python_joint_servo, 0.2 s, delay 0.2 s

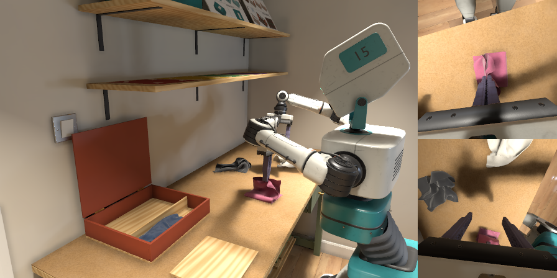R joints 107 50 -90 74 111 -101 -72, 515 -305 171, -4 24 -97, -99 -16 0, 89. L joints 105 -7 -100 70 107 -90 76, 443 -74 78, -1 9 -100, -3 100 9, 3. Torso joints 254. Base. Camera -179 1091 596, 62 -75 -25, -77 -63 -1
right.servo_j([1.864, 0.880, -1.572, 1.287, 1.933, -1.767, -1.254])
right.gripper.move(0.089)
left.servo_j([1.840, -0.115, -1.742, 1.221, 1.875, -1.568, 1.326])
left.gripper.move(0.003)
torso.move(0.254)
base.move(0.000, 0.000, 0.000)

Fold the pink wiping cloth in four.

left.servo_j([1.784, -0.197, -1.798, 1.137, 1.856, -1.525, 1.316])
left.gripper.move(0.004)
